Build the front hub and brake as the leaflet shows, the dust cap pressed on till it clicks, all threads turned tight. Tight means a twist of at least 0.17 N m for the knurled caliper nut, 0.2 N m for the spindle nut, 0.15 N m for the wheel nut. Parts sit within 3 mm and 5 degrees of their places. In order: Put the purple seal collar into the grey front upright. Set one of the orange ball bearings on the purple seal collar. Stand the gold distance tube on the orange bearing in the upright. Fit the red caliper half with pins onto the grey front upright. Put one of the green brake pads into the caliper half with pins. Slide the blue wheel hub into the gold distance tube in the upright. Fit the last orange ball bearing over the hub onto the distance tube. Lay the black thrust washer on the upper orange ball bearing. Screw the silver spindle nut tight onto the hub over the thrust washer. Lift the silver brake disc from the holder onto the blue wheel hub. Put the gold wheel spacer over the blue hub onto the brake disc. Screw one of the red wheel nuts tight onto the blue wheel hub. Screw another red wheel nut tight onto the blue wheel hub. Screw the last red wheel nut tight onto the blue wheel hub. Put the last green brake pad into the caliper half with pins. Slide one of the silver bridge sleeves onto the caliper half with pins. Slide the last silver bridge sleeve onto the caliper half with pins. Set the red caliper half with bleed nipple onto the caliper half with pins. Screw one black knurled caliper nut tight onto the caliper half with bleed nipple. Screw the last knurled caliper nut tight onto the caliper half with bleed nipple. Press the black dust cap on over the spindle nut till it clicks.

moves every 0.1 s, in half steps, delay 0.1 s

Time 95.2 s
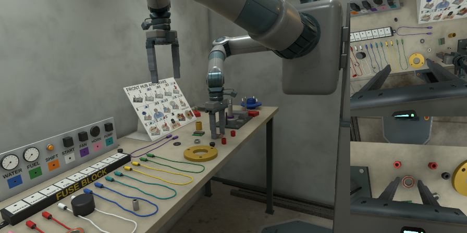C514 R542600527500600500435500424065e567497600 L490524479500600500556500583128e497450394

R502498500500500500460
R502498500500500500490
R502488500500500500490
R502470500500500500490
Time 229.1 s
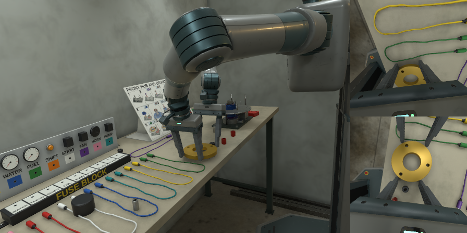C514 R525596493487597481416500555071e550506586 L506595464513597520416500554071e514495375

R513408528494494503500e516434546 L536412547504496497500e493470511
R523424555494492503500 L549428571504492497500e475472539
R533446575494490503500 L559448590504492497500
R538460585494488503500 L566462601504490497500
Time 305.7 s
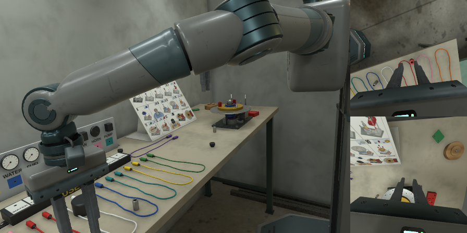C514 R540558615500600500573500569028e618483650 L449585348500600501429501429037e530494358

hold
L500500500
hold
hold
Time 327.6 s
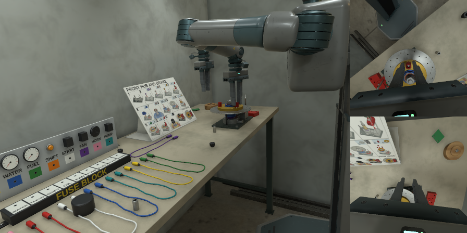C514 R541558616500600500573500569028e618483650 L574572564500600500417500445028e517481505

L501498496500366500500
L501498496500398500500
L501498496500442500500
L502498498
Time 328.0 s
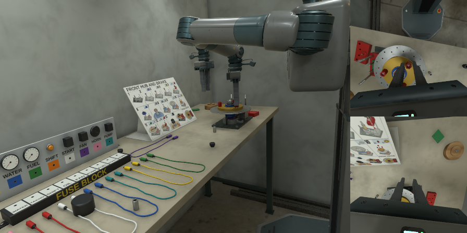C514 R541558616500600500573500569028e618483650 L574572564500600500480500402028e518480505

hold
hold
L500498498500502500472
hold
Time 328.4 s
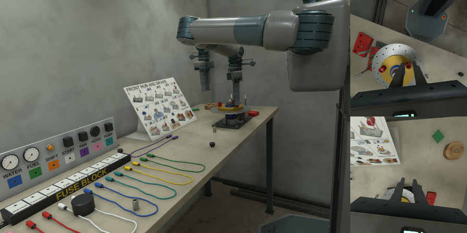C514 R541558616500600500573500569028e618483650 L574572564500600500489500401028e518480505

hold
hold
hold
L501498496500532500500
L501498496500578500500
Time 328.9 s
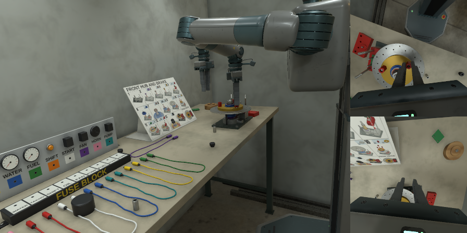C514 R541558616500600500573500569028e618483650 L574572564500600500489500401018e518480505

L501498496500614500500e502506502
L501498496500630500500
L501500496500634500500
L500500498500636500500
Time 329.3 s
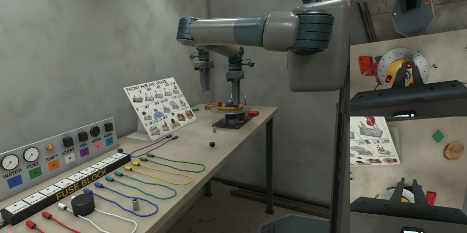C514 R541558616500600500573500569028e618483650 L574572564500600500436500423018e518480505

L500500498500636500500
L500500498500636500500
L502500498500634500500
L502500498500634500500
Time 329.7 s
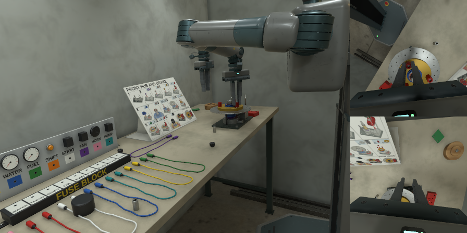C514 R541558616500600500573500569028e618483650 L574572564500600500400500496018e517483505

L502500498500636500500e498508500
L502500498500636500500
L502500496500636500500
L502500496500636500500
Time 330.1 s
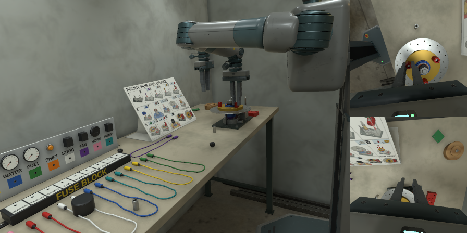C514 R540558616500600500573500569028e618482650 L573572564500600500429500571018e517484505

L502500496500636500500
L502500496500636500500
L502500496500634500500
L502500496500634500500
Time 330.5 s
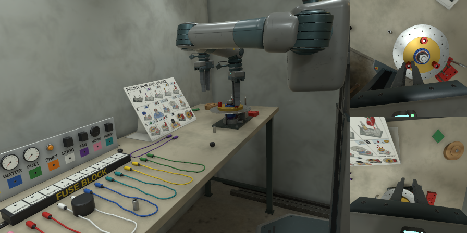C514 R541558616500600500573500569028e618482650 L573572564500600500505500600018e516485505

L502500496500634500500
L502500496500636500500e502504502
L502500496500636500500
L502500496500636500500
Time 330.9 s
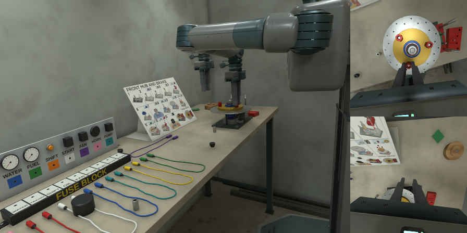C514 R541558616500600500573500569028e618482650 L573572564500600500570500572018e516487504

L502500496500636500500
L502500496500636500500
L502500496500636500500
L501500496500610500500
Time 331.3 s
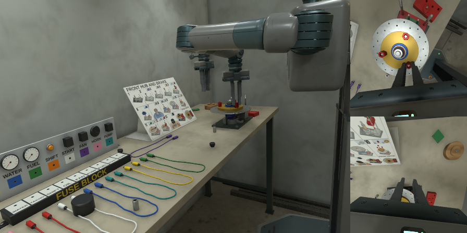C514 R541558616500600500573500569028e618482650 L574572564500600500599500486018e516487504

L501500496500566500500
hold
hold
hold
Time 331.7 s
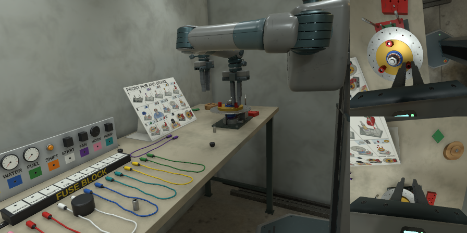C514 R541558616500600500573500569028e618482650 L574572564500600500580500441018e516488504

hold
L501500496500500500510
hold
hold
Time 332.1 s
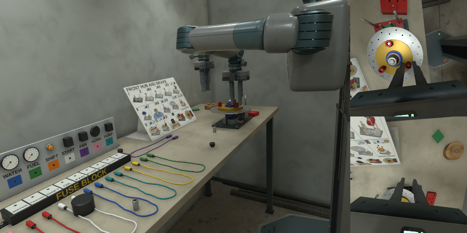C514 R541558616500600500573500569028e618482650 L574572564500600500580500440028e516488504

hold
L502498498500474502500
L502498498500430502500
L502498498500392500500e500492500
L500498498502372500500
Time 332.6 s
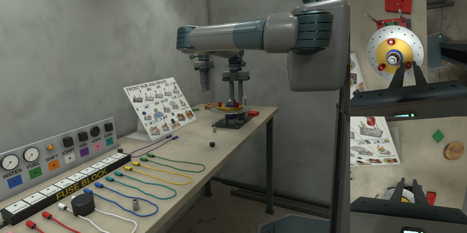C514 R541558616500600500573500569028e618482650 L574572564500600500589500454028e516488505

L500496498502366500500
L501498496500364500500
L501498496500362500500
L500498498500362500500
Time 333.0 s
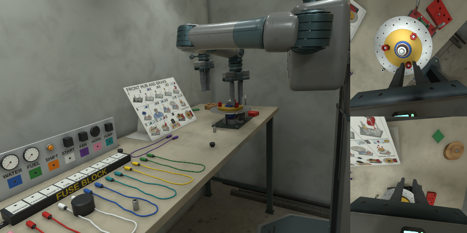C514 R541558616500600500573500569028e618482650 L574572564500600500595500531028e516486505

L500498498500364500500
L502498498502364500500e504494502
L502498496502364500500
L502498496500364500500
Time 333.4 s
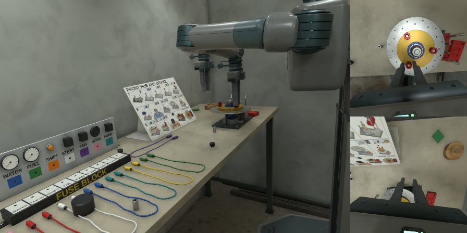C514 R541558616500600500573500569028e618482650 L574572564500600500540500592028e516486505

L501498496500364500500
L500498498500364500500
L500498498502364500500
L502498498502364500500e498492498
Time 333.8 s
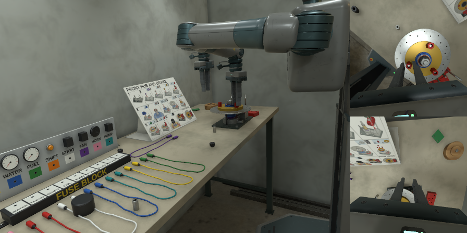C514 R541558616500600500573500569028e618483650 L574572564500600500459500591028e517485505

L500498498502364500500
L500498498500364500500
L501498496500364500500
L502498496500364500500
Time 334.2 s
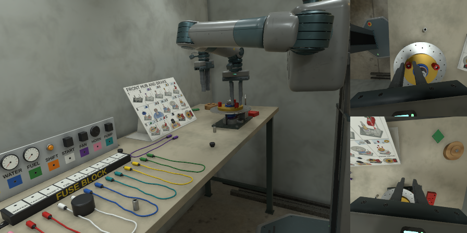C514 R541558616500600500573500569028e618483650 L574572564500600500405500530028e517483505

L502498498502388500500
L502498498500432500500
hold
L501498496500494500500
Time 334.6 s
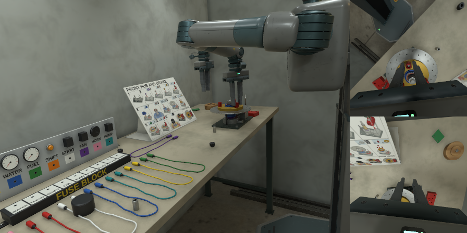C514 R541558616500600500573500569028e618483650 L574572564500600500407500463028e517483505

hold
hold
L500498498500500500472
hold
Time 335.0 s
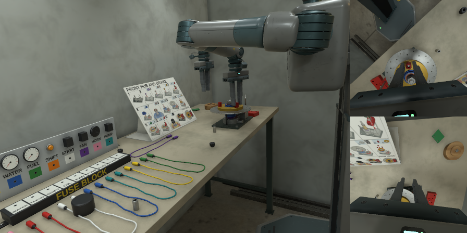C514 R541558616500600500573500569028e618483650 L574572564500600500408500460028e517483505

hold
hold
L500498498500524500500
L500498498500568500500e500500500
